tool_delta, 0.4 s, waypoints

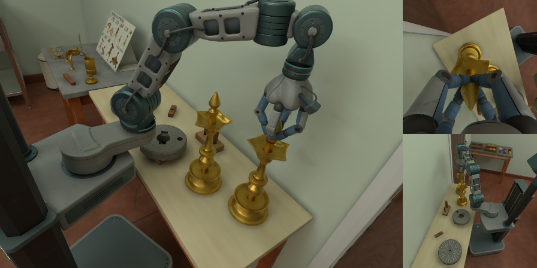R 227 369 515, 0 100 0, -81 0 59, 13, tips 0 -13 156, 14 0 156, 0 19 156, -17 0 156. Base. Camera 698, 6 61 79, 100 -10 0

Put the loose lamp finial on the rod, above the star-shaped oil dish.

R500501502500500593487t499520488i469501479m497470480r526501485 B500500500
